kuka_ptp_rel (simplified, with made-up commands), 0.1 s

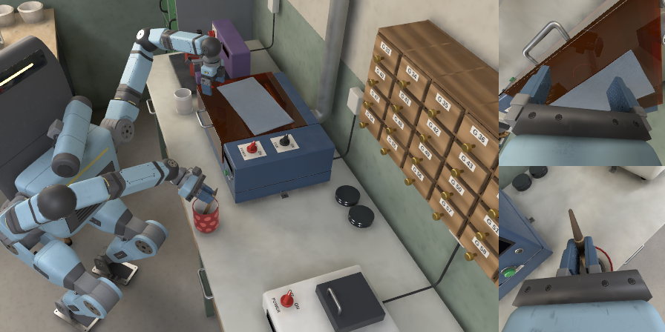R joints 133 4 -116 99 -114 60 100, 619 88 1009, 86 13 -50, 15 -99 0, 13. L joints 14 125 9 102 130 -104 16, 384 535 1131, 0 0 -100, 0 100 0, 94. Torso joints 37. Camera 1220 -836 2205, -32 65 -69, 90 45 1

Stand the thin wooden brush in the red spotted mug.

R: PTP_REL {A1 -0.16, A2 -0.09, A3 -0.22, A4 0.32, A5 -0.50, A6 0.04, A7 0.62}
R: GRIP(27.6)
L: PTP_REL {A1 0.04, A2 0.04, A3 0.03, A4 -0.07, A5 0.05, A6 -0.08, A7 -0.03}
